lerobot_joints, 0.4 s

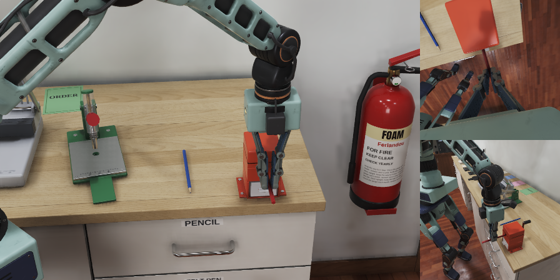R joints 33 45 20 88 -19 50 -52, 556 -193 100, 0 -1 -100, 71 -70 1, 7. Torso joints 391. Camera -244 -752 804, 63 56 -54, 66 -75 -1
{"j1.pos": 33.4, "j2.pos": 45.0, "j3.pos": 19.8, "j4.pos": 87.7, "j5.pos": -18.6, "j6.pos": 50.2, "j7.pos": -52.3, "grip.pos": 5, "t1.pos": 390.7}

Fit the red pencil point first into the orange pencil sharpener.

{"j1.pos": 32.2, "j2.pos": 45.7, "j3.pos": 19.8, "j4.pos": 86.3, "j5.pos": -18.6, "j6.pos": 50.9, "j7.pos": -51.4, "grip.pos": 3, "t1.pos": 390.7}
